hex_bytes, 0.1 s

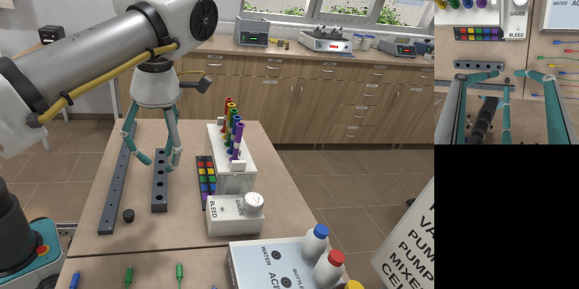R -83 329 419, 1 100 10, -34 10 -94, 40, tips 0 -26 199, 23 13 200, -23 13 199. Base. Camera 526, 6 55 83, 100 -10 0

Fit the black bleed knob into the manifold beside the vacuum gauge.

7318148D27E17EC62FC5A800800800800800800800800800800800800
